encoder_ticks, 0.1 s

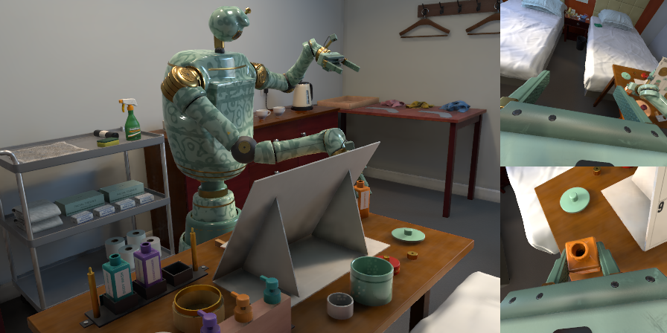R joints 51 -2 -39 63 11 -96 -84, 668 -129 79, 61 -37 -70, -51 -86 0, 43. L joints -1 75 41 136 95 -73 -134, 458 350 430, 88 -26 -40, -28 -96 0, 110. Torso joints 318. Base. Camera 1044 -1397 534, -50 82 -27, 86 51 -4
2628,2020,1609,2760,2174,959,1089,43,2042,2906,2510,3598,3131,1218,527,110,318,0,0,2048

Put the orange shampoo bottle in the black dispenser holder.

2624,2020,1633,2812,2190,903,1079,37,2041,2906,2511,3598,3131,1217,528,110,318,0,0,2048
